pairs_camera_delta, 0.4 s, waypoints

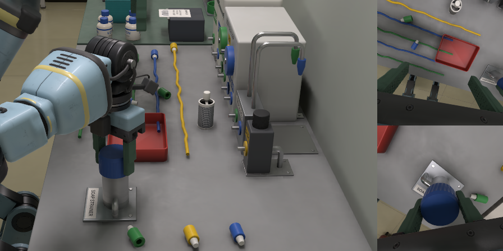R -138 68 1171, -3 88 48, 82 29 -49, 58. L -110 -238 1367, -3 88 48, 17 47 -86, 110. Camera 721, 3 -88 -48

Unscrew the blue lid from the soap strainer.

R: position x=+0 y=+0 z=+0 rotation rx=+0.7 ry=-43.2 rz=-24.0 grip=-10 | L: position x=+0 y=+0 z=+0
